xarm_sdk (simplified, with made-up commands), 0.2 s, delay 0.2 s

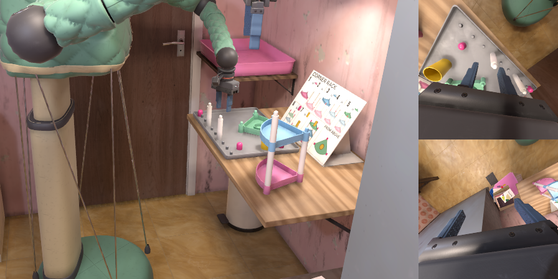R 523 -762 1464, 0 0 -100, 0 100 0, 110. L 547 106 963, 0 0 -100, -72 70 0, 44. Base. Camera 383 -1832 1712, 5 91 -42, 100 -3 5
right.set_servo_cartesian([522.8, -762.4, 1463.6, 180.0, -0.1, -180.0])
right.set_gripper_position(850)
left.set_servo_cartesian([547.3, 106.4, 962.6, 179.9, -0.1, -134.2])
left.set_gripper_position(338)
base.move(0.0, 0.0, 0.0)

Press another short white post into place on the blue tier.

right.set_servo_cartesian([523.3, -763.4, 1462.8, 180.0, -0.1, -180.0])
left.set_servo_cartesian([538.7, 129.9, 941.8, 179.9, -0.1, -134.1])
